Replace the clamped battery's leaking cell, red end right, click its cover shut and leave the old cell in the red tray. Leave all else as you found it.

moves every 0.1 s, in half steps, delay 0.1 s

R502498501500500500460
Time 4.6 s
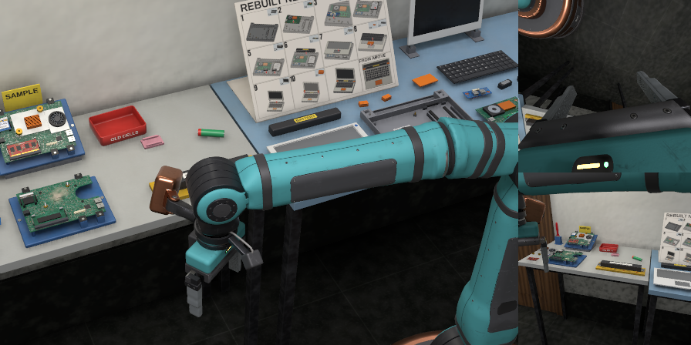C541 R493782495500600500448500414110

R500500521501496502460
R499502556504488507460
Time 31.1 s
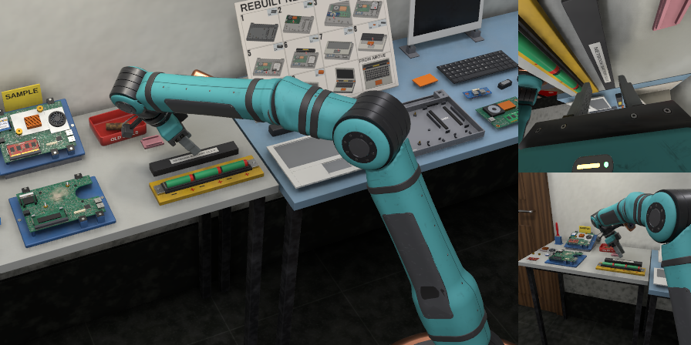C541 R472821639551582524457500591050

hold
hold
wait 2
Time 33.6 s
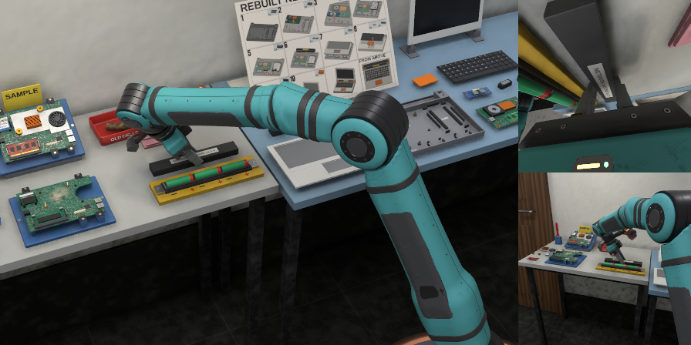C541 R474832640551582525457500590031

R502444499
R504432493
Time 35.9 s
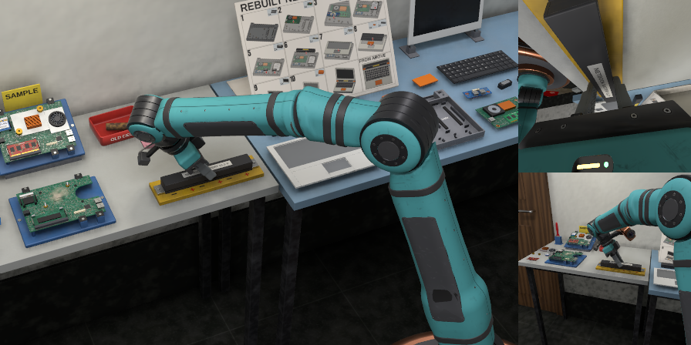C541 R483827623551582525457500590031

hold
R502508501
R502514499
R502520499
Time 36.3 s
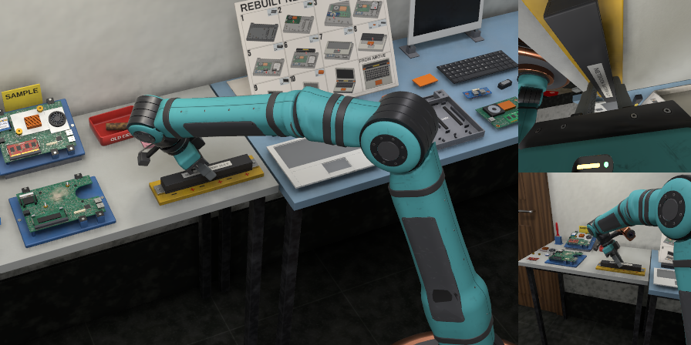C541 R483827623551582525457500590031

R502526499
R502528499
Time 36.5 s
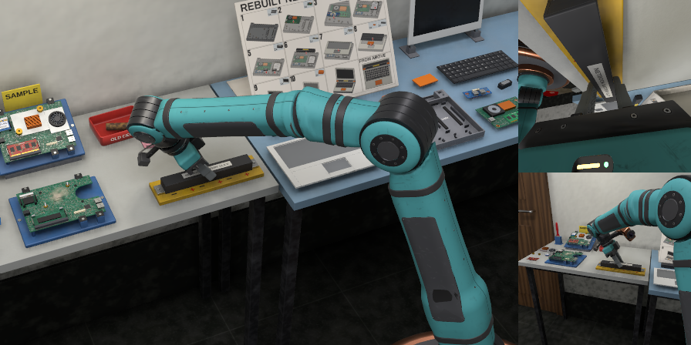C541 R483827623551582525457500590031

hold
R502520499
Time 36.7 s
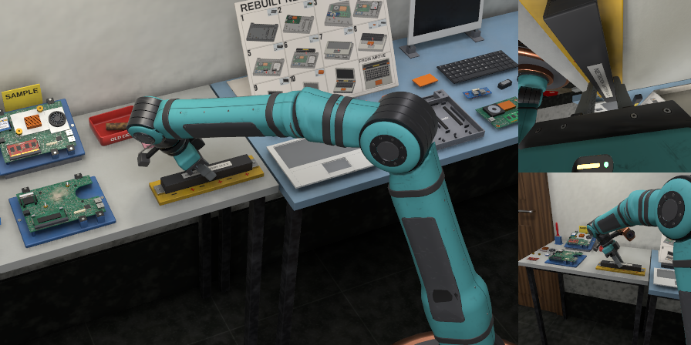C541 R483827623552582526457499590031

R502510499
R502502499
R502496499
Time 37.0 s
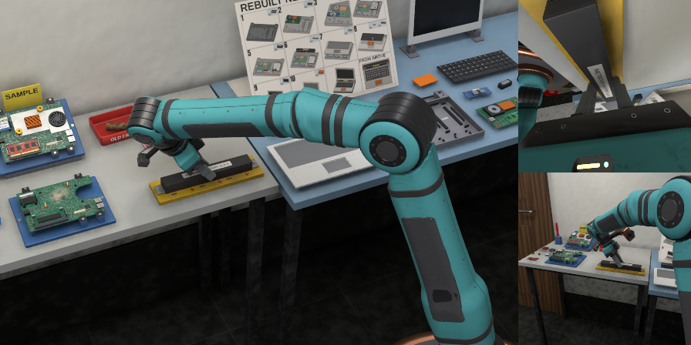C541 R483827623552582526457499590031

hold
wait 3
R502496499497498503515
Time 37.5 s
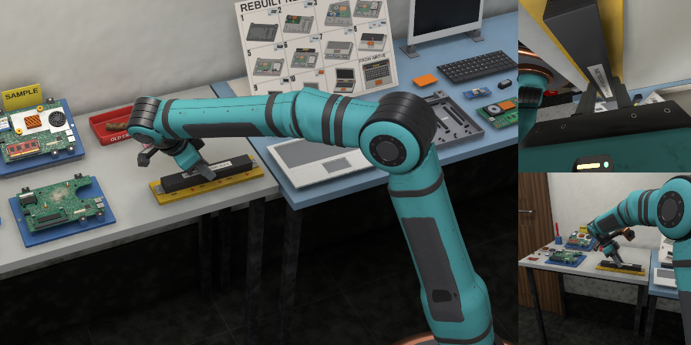C541 R483827623552582525457499590031

hold
hold
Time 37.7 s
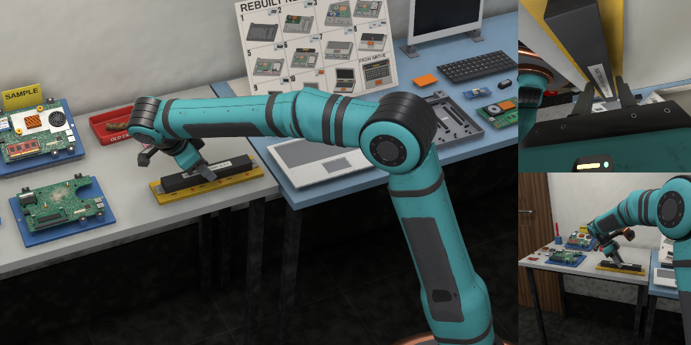C541 R483827623551582525456500590046

hold
R500492500500500500540
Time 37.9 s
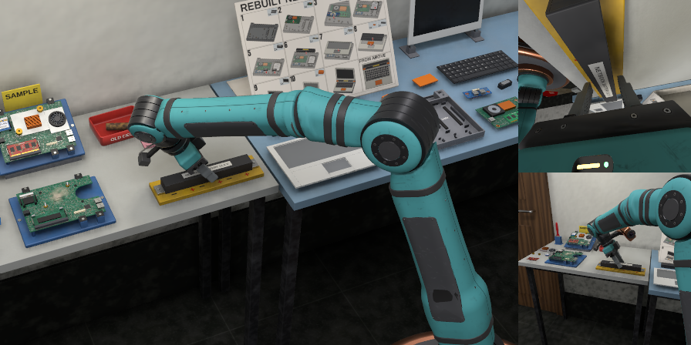C541 R483827623551583525456500590046

R501462498500500500540
R504428495500500500540
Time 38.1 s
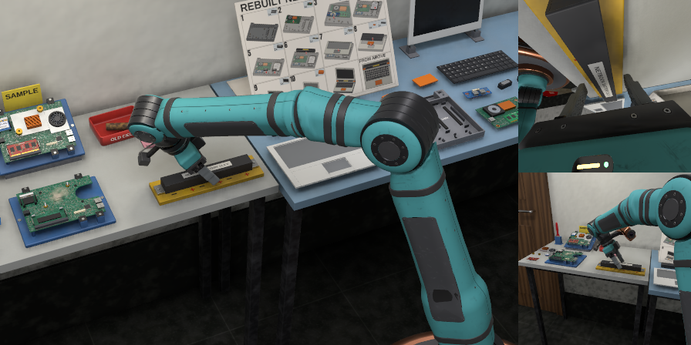C541 R483826623551582525456500590086

R509400482500500500524
R518390468
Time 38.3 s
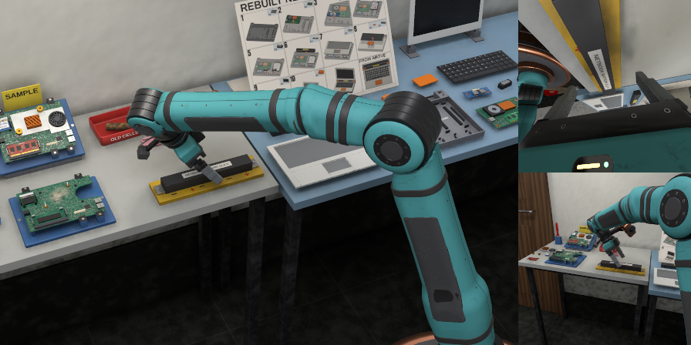C541 R483818622551582525456500590110

R521398456
R522416452
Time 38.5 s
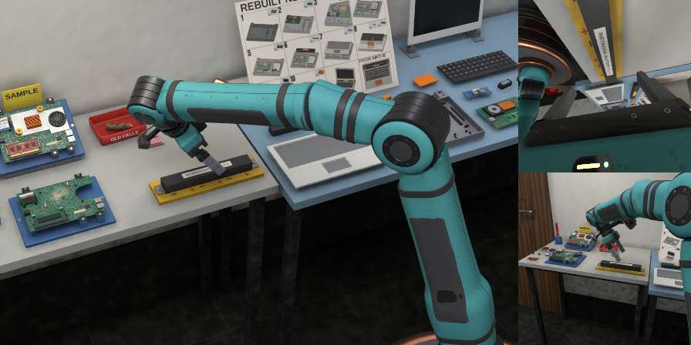C541 R484810619551582525456500590110

R516446465
R509474482
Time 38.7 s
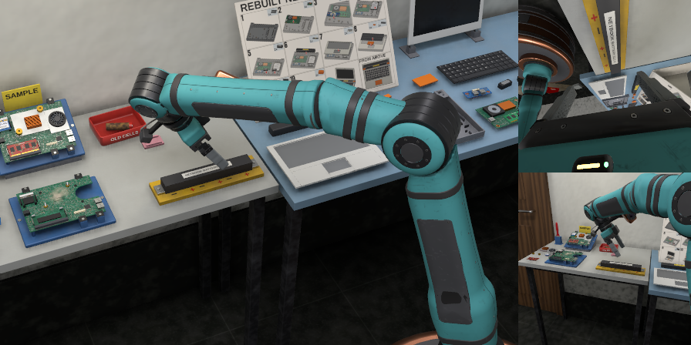C541 R486803614551582525456500590110

hold
hold
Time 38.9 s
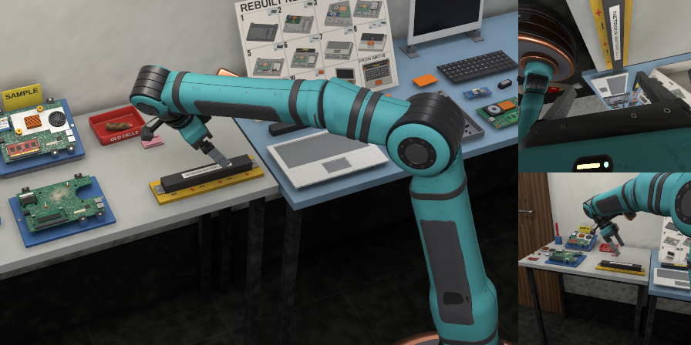C541 R487802614551582525456500590110

hold
hold
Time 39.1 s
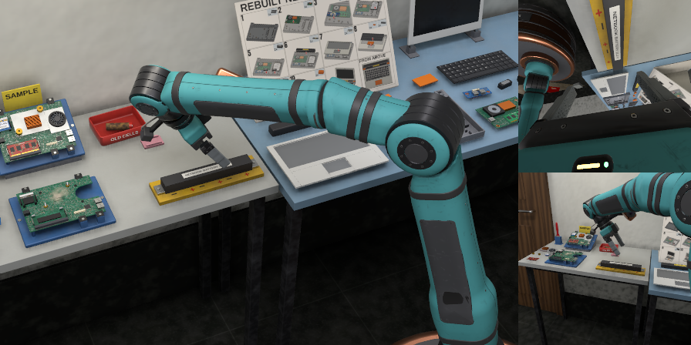C541 R487802614551582525456500590110

hold
hold
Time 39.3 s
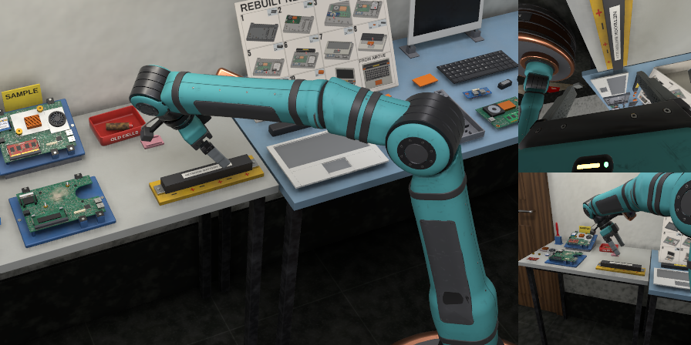C541 R487802614551582525456500590110

hold
hold
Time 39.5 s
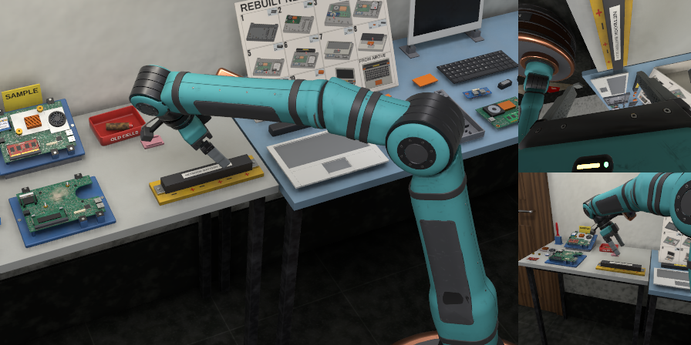C541 R487802614551582525456500590110

hold
hold
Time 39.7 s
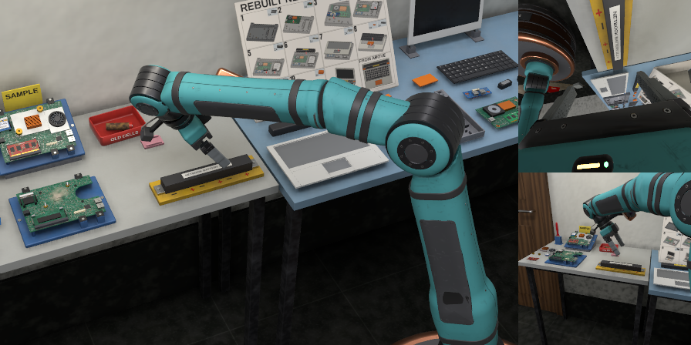C541 R487802614551582525456500590110

done
